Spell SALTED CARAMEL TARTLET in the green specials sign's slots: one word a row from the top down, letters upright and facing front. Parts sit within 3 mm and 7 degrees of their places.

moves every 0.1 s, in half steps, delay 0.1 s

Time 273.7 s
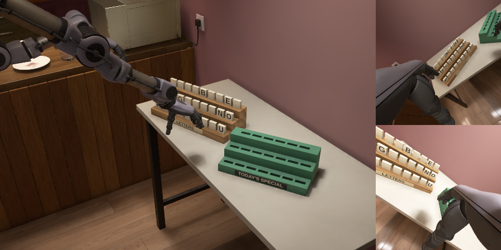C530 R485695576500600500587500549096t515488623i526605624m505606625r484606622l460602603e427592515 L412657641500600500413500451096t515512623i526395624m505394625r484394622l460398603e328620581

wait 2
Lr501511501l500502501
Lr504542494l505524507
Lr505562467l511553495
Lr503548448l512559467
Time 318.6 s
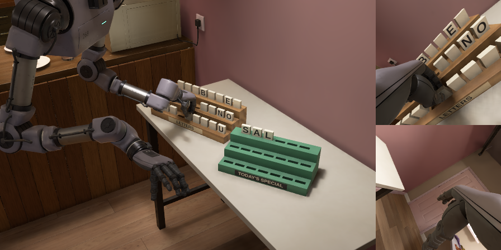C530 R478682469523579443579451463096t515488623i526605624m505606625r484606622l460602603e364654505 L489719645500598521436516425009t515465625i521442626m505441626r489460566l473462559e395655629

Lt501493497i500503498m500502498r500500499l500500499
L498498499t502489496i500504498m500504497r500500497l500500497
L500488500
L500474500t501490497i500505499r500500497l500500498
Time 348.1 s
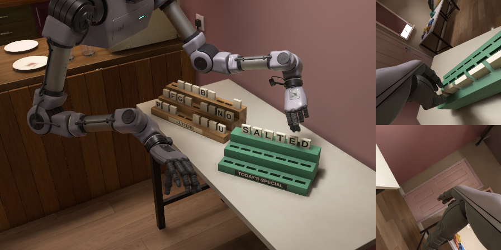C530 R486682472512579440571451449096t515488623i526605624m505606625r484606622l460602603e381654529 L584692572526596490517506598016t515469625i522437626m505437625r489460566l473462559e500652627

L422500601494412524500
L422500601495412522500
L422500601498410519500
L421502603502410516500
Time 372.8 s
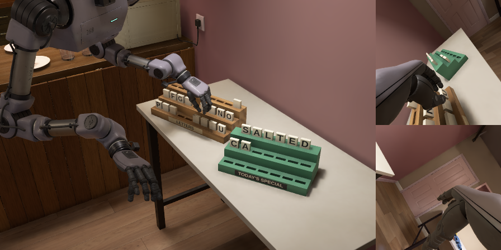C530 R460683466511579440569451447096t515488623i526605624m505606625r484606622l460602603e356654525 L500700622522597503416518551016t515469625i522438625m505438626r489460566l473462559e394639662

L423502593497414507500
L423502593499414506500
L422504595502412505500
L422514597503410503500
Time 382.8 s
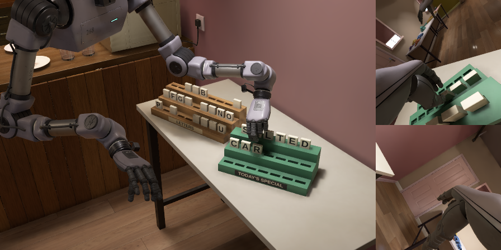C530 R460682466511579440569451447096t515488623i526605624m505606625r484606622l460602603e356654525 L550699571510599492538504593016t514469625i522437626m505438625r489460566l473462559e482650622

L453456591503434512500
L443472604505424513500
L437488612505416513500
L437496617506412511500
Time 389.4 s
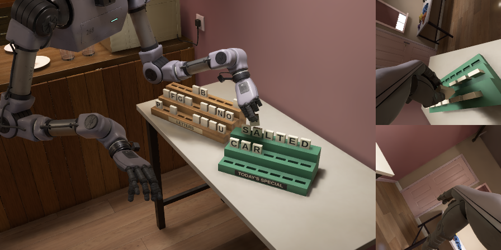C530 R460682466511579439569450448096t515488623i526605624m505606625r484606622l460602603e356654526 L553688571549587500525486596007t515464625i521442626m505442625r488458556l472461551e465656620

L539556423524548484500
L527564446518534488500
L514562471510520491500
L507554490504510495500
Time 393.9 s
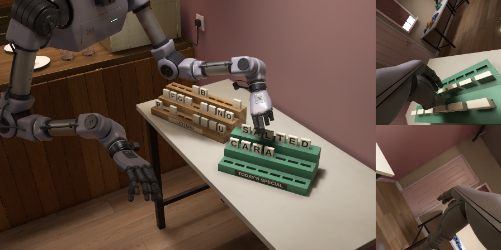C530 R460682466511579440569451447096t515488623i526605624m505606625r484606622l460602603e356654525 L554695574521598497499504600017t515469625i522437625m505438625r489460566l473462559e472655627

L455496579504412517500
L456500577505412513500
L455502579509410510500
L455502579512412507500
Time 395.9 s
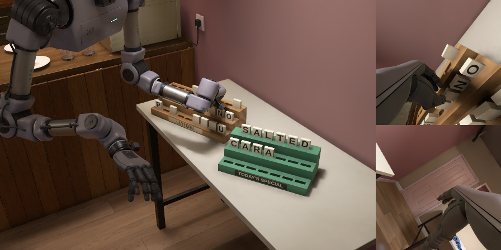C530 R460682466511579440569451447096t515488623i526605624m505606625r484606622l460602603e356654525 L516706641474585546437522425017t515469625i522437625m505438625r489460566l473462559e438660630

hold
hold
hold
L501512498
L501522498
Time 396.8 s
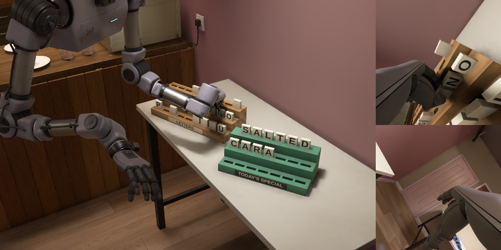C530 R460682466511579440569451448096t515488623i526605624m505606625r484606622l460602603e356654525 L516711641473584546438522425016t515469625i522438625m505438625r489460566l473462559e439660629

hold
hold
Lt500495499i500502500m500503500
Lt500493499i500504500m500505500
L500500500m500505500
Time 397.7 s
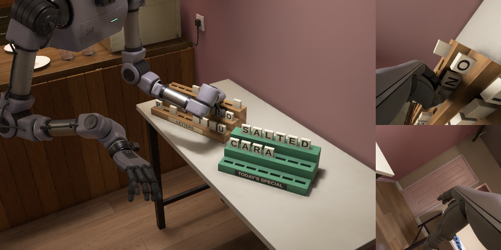C530 R460682466511579440569451447096t515488623i526605624m505606625r484606622l460602603e356654525 L516711641473585546438522425010t515466624i521441625m505441625r489460566l473462559e439660629

Li500504499m500505498
L500494500t501491497r500500497
L500482500i500504498m500506497r500500497l500500498
L500464500500502500500m500506498l500500498
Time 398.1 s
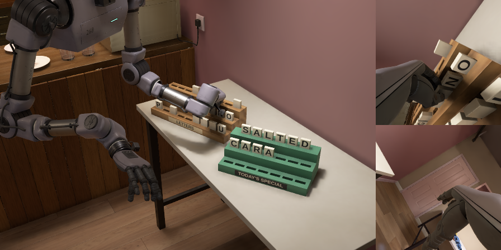C530 R460682466511579440569451447096t515488623i526605624m505606625r484606622l460602603e356654525 L516710641473585546438521425008t514464624i521442625m505441625r489460562l473462556e439660629

L503446499i500504499r500500497l500500498
L507434490496508500500
L514426478489520504500m500504498r500499497l500499498
L520424463482536506500
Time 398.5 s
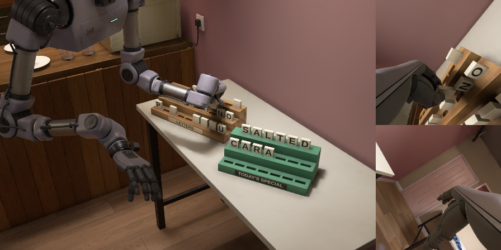C530 R460682466511579440569451447096t515488623i526605624m505606625r484606622l460602603e356654525 L517697638476586545432518429008t515465624i521442625m505442625r488459558l473462553e436660629

L531430448475552507500
L538446436473564506500r500499499l500499498
L546464424472578505500
L547482420474584504500
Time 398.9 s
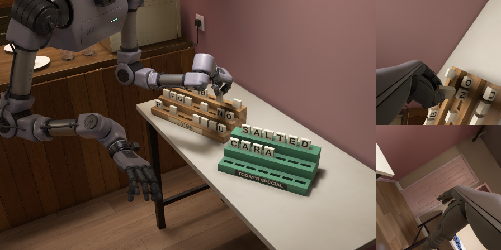C530 R460682466511579440569451448096t515488623i526605624m505606625r484606622l460602603e356654525 L525686625490593536407504463008t515465624i521442625m505442625r488458557l472460551e433660625

L547492420478586501500r500499499l500499500
L549498416479588498500
L548500418483588495500
L549502416488590493500
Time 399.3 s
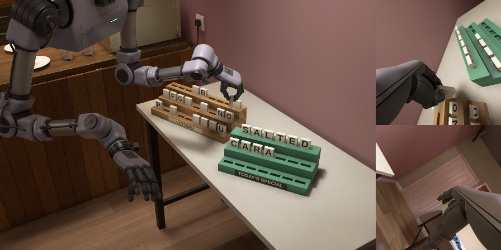C530 R460682466511579440569451447096t515488623i526605624m505606625r484606622l460602603e356654525 L536685608509597524403503523008t515465624i521442625m505442625r488457556l472459551e434660626

L550502419491588490500
L548502418497588488500
L551502417500590485500
L551504417503590482500
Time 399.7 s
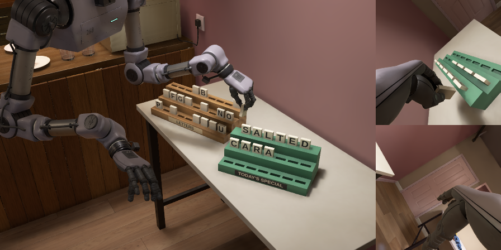C530 R460682466511579440569451448096t515488623i526605624m505606625r484606622l460602603e356654525 L546685591528595511435511575008t515465624i521442625m505442625r488457556l472459551e445660630

L551504417507588479500
L548504418512584477500
L549506416516584472500
L550514419522582470500
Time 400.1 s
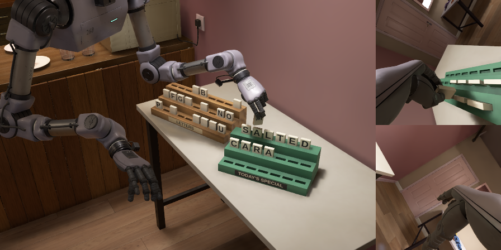C530 R460682466511579440569451448096t515488623i526605624m505606625r484606622l460602603e356654525 L557685573546589496491509599008t515465624i521442625m505442625r488457556l472459551e462658626

L549528421525578467500
L544546427524570469500
L536560437523558473500
L526564455518544477500
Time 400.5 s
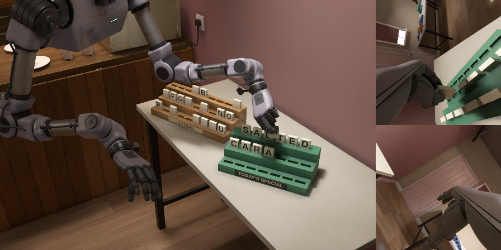C530 R460682466511579440569451448096t515488623i526605624m505606625r484606622l460602603e356654526 L567693558560579484540488591008t515464624i521442625m505442625r488457556l472459551e476652614

L518562468514530482500
L509554484509516489500
L505540493504506495500
L501526498t499491498i500505498m500504499
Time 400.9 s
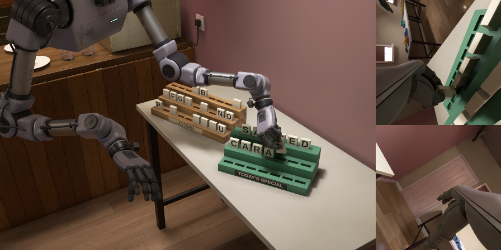C530 R460682466511579440569451448096t515488623i526605624m505606625r484606622l460602603e356654525 L570704553564575481551478583008t515464624i521442625m505442625r488457556l472459551e480648609

L500516500
L500508500
hold
hold
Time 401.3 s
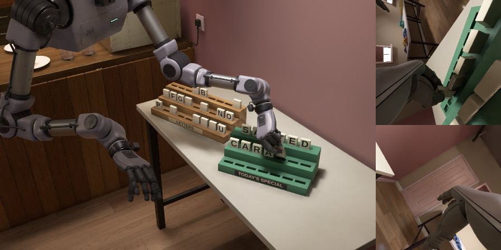C530 R460682466511579440569451447096t515488623i526605624m505606625r484606622l460602603e356654525 L570706553564575481551478583008t514465624i521442625m505441626r488457556l472459551e480648609

L500500500
hold
L500504500498498499500t502491497m500505498
L498512499497494497500
L496516500497492497500
L492512499
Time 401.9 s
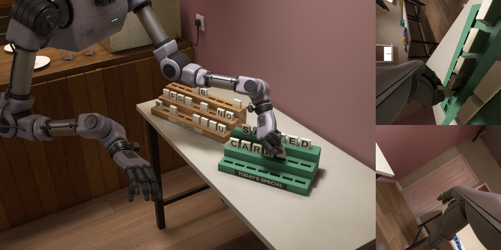C530 R460682466511579440569451447096t515488623i526605624m505606625r484606622l460602603e356654525 L570707553565574481548479585008t515465624i521442625m505441626r488457556l472459551e479649609

L494506499497498501500
L496502498497500503500
L501504503494498513500
L510508507492496525500
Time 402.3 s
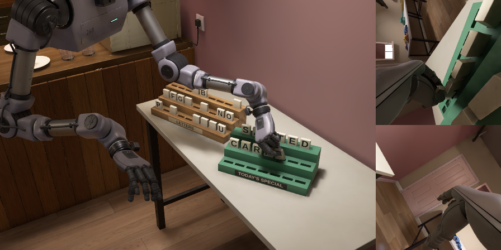C530 R460682466511579440569451447096t515488623i526605624m505606625r484606622l460602603e356654525 L569709553564574481547481586008t514465624i521442625m505441626r488457556l472459551e479649610

L518510508488496532500
L520510509490496533500
L515510506493498527500
hold
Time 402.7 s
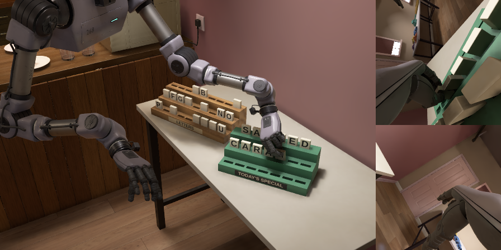C530 R460682466511579440569451448096t515488623i526605624m505606625r484606622l460602603e356654525 L572711554548585477547497588008t514465624i521443625m505442625r488457556l472459551e492641610

L502500501
hold
hold
Lt501495498i500502499m500502499
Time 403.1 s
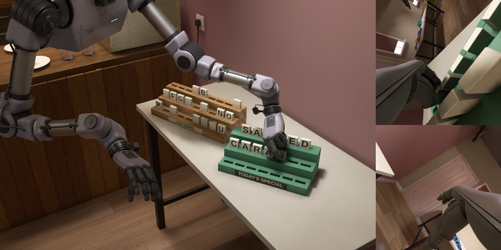C530 R460682466511579440569451447096t515488623i526605624m505606625r484606622l460602603e356654525 L572711554545586476547500588008t514465624i521443625m505442625r488457556l472459551e493640610

Lt500499500i500500501m500501500
Lt500501500i500499500m500499500
hold
Lt500501500i500499500m500499500
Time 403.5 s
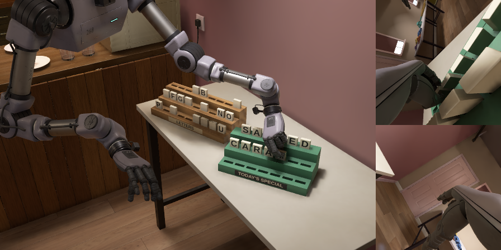C530 R460682466511579440569451447096t515488623i526605624m505606625r484606622l460602603e356654525 L572711554545586476547500588011t514467625i521442625m505441626r488457556l472459551e493640610

Li500498500m500498500
Lt500502500i500498500m500498500
Lm500497500r500500501l500500501
Lt501501500i500499500m500498500r500501505l500501504
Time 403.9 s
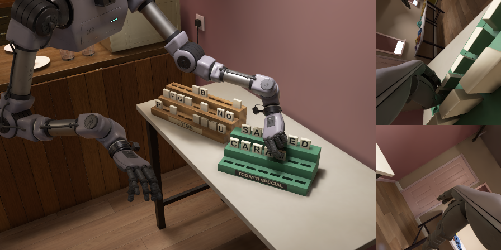C530 R460682466511579440569451447096t515488623i526605624m505606625r484606622l460602603e356654525 L572711554545586476547500588014t514468625i522440625m505439626r488457556l472459551e493640610

Ll501503505
L499494502500498500500i500499501r500501505l501502505
L496482505499496502500r500501504
L487468514498492506500i500499500r500501503l500500502
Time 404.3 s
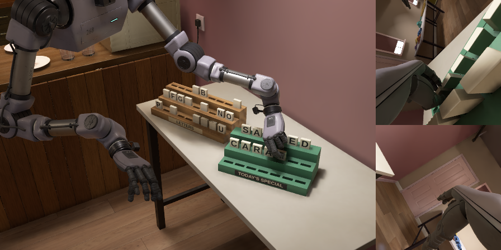C530 R460682466511579440569451447096t515488623i526605624m505606625r484606622l460602603e356654525 L572710554545586477546500589016t515469624i522438625m505437626r488459562l473462557e492641611

L477450527495484507500r500501503l500500502
L462440547493472512500
L446436564490462518500
L432440582489452521500r500500501
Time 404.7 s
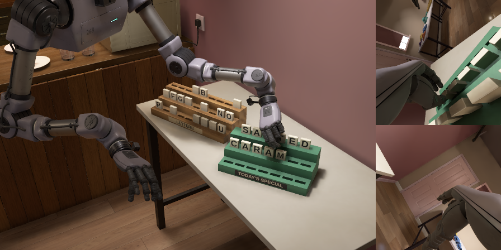C530 R460682466511579440569451447096t515488623i526605624m505606625r484606622l460602603e356654525 L566700561543588480533506594016t515469624i522438625m505437626r489460565l473462559e479652622

L424452591488444523500
L415468603489436526500
L412484604489434526500
L411496606491432522500
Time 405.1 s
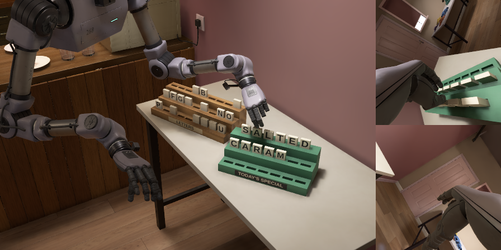C530 R460682466511579440569451447096t515488623i526605624m505606625r484606622l460602603e356654525 L550691581534593488491515598016t515469624i522438625m505437626r489460566l473462559e457658643

L414500605494432519500
L413500606495430517500
L411500606497430516500
L414502605498430514500
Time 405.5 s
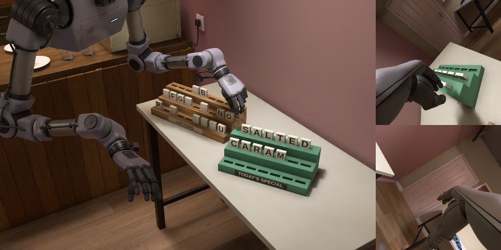C530 R460683466511579440569451447096t515488623i526605624m505606625r484606622l460602603e356654525 L532691603524597498445516582016t515469624i522438625m505437626r489460566l473462559e433655660

L411502606501428513500
L414502605504430511500
L412502608507428509500
L412502608508426508500
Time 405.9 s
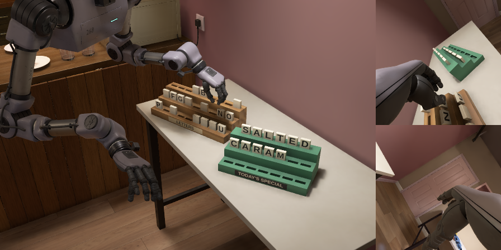C530 R460682466511579440569451447096t515488623i526605624m505606625r484606622l460602603e356654525 L514691624514599508411509546016t515469624i522438625m505437626r489460566l473462559e411646669

L413502606508428506500
L411502606511428505500
L411502607514428504500
L412506608515428500500
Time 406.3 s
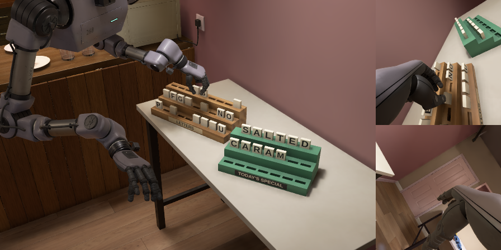C530 R460682466511579440569451447096t515488623i526605624m505606625r484606622l460602603e356654525 L495691646503598518400504497016t515469624i522438625m505437626r489460566l473462559e396633675

L413510606518430499500
L414520605519432497500
L415534603521432496500
L426546592521440496500
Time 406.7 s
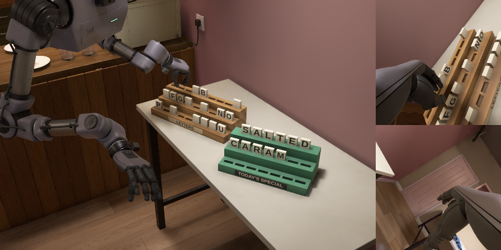C530 R460682466511579440569451447096t515488623i526605624m505606625r484606622l460602603e356654525 L477693668494596527413508451016t515469624i522438625m505437626r489460566l473462559e389624678

L440552574519450497500
L455548555514462497500
L469538537510474498500
L479528524507486499500
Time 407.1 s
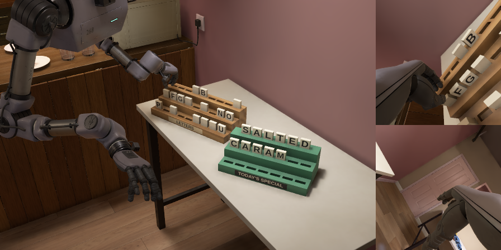C530 R460682466511579440569451447096t515488623i526605624m505606625r484606622l460602603e356654525 L466702682486593534434517427016t515469624i522438625m505437626r489460566l473462559e389625678

L490516513
L495508507
L498504504
hold
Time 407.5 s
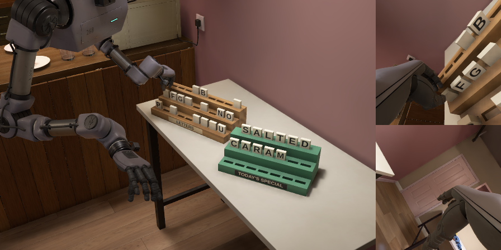C530 R460682466511579440569451447096t515488623i526605624m505606625r484606622l460602603e356654525 L464705685485592536437519425016t515469624i522438625m505437626r489460566l473462559e390625678

hold
hold
L500510500
L500522500
L501528498
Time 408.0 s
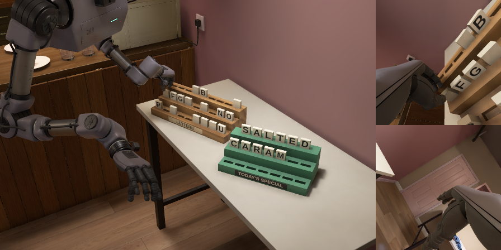C530 R460682466511579440569451447096t515488623i526605624m505606625r484606622l460602603e356654525 L464707685485592536437519425016t515469624i522438625m505437626r489460566l473462559e390626677

L500524500
L500514500
hold
hold
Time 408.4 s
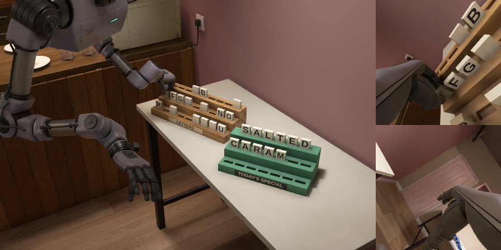C530 R460682466511579440569451447096t515488623i526605624m505606625r484606622l460602603e356654525 L464711685485592536437519425016t515469624i522438625m505438625r489460566l473462559e391628676

Lt500496500i500503500m500504500
Lt500495500i500504500m500505500
Lt500495500i500504500m500506500
Lt500499500i500505500m500501500
L498500499t500498499i500501500m500502499
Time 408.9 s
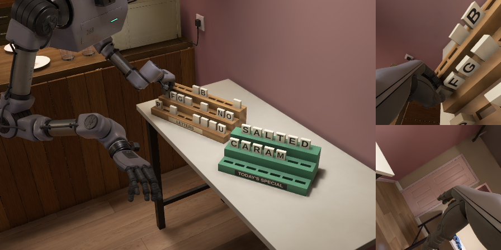C530 R460682466511579440569451447096t515488623i526605624m505606625r484606622l460602603e356654525 L464711685485592536437519425010t515466625i521441625m505441626r489460566l473462559e391628676

Lt501493498i500501499m500504498r500500499
Lt501488496i500503498m500506497r500500497l500500498
Li500504498
L500494500r500500497l500500498
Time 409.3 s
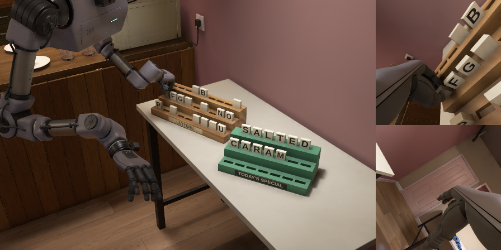C530 R460682466511579440569451447096t515488623i526605624m505606625r484606622l460602603e356654525 L463711685485592536437519425008t515464624i521442625m505442626r489460564l473462558e391628676

L500482500r500500497l500500498
L502464501l500500498
L503446499r500500497l500500498
L506432492497506501500
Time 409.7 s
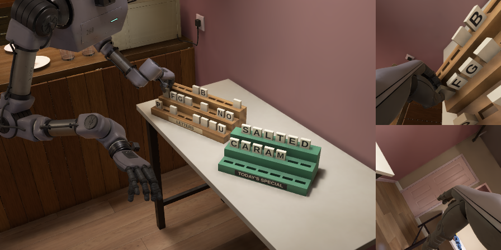C530 R460682466511579440569451448096t515488623i526605624m505606625r484606622l460602603e356654525 L464706685485592536437519425008t515464624i521442625m505442625r489460561l473462555e389625678

L512422481497512501500r500499497l500499498
L522422470495522502500
L535426454492532503500
L547438435491544505500i500505499r500499498l500499498
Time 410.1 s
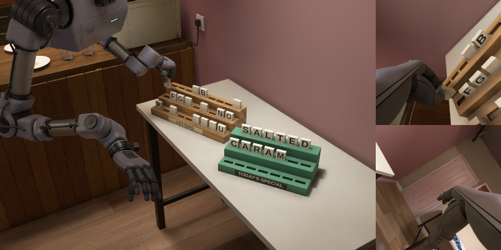C530 R460682466511579440569451448096t515488623i526605624m505606625r484606622l460602603e356654525 L467690680488593534429516432008t515464624i521441625m505442625r488459557l473461553e387618682

L560454417489556504500
L567474405489564504500
L571488400490570502500
L574498399490570502500
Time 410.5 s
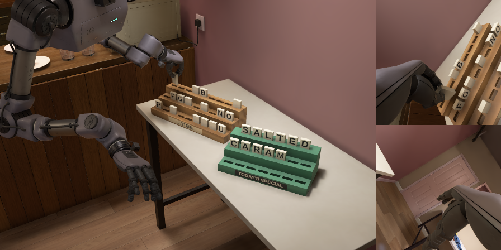C530 R460683466511579440569451448096t515488623i526605624m505606625r484606622l460602603e356654525 L479682663498595531407509464007t515464624i521442625m505442625r488458556l472460551e385625673

L571502400493570501500
L570502402496568500500
L570502402498568499500
L564500412498562499500
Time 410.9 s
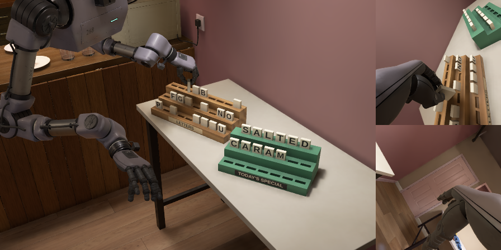C530 R460682466511579440569451448096t515488623i526605624m505606625r484606622l460602603e356654526 L494682642511596526401508512007t515464624i521442625m505442625r488458556l472460551e392637662

L554500425501552498500
L539502445501540498500
L525504463500526500500
L512502481500514500500
